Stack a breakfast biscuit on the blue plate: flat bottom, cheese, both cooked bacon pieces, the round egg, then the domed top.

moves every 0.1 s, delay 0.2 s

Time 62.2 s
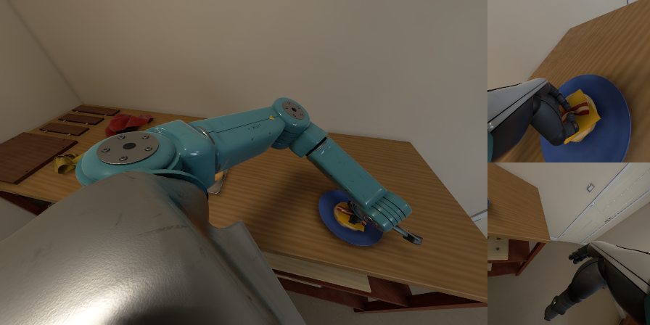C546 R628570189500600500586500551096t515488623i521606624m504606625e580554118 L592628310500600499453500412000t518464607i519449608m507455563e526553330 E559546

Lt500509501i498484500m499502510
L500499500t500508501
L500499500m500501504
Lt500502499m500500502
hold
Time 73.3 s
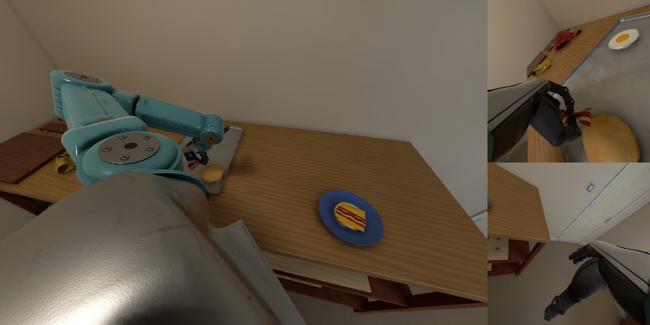C546 R628570189500600500586500551096t515488623i521606624m504606625e580554118 L462617358500600500591500459000t517470606i522455606m506455563e423540337 E559546

L551500484499519500500
L552500484500519499500
L552500484500520499500
L551500485500520500500e549507517
L551500485499519500500e550504514
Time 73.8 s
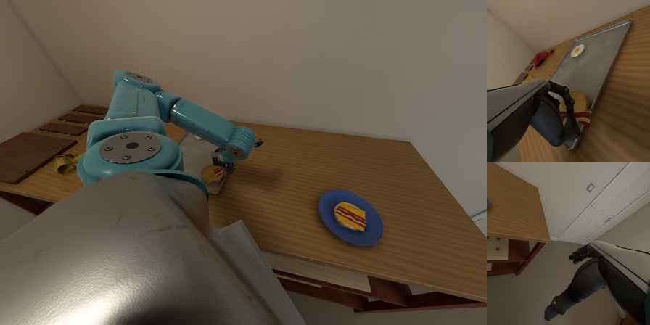C546 R628570189500600500586500551096t515488623i521606624m504606625e580554118 L489617350500600500572500430000t517470606i522455606m506455563e445545350 E559546

L551500485500519500500
L551500484500519499500
L551500484500520499500
L551500484499520500500
L551500484499519500500
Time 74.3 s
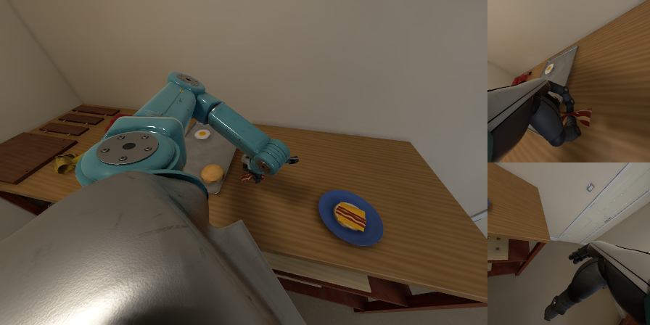C546 R628570189500600500586500551096t515488623i521606624m504606625e579554118 L515618342500600500543500410000t517470606i522455606m506455563e471548354 E559546

L552500484500519499500e543499495
L552499484500520499500
L551499484500520499500
L551500484500519499500
L551500484500519499500
